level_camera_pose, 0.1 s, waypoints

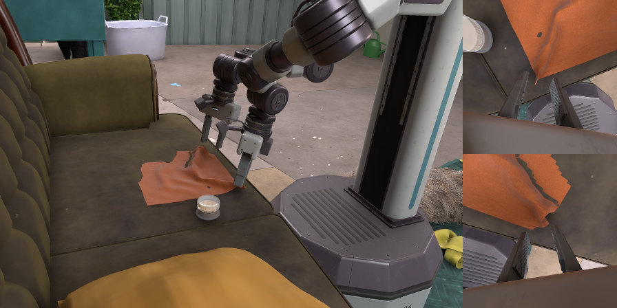R -27 483 1041, -18 98 -8, -85 -11 51, 41. L 55 485 843, -20 98 -3, 25 8 96, 41. Camera 926, 3 44 90, 100 -7 0
R493621510482598492415489551041 L514621461480598497525508596041

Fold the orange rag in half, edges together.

R495615511481598492415488551042 L516616461480598497525508597042
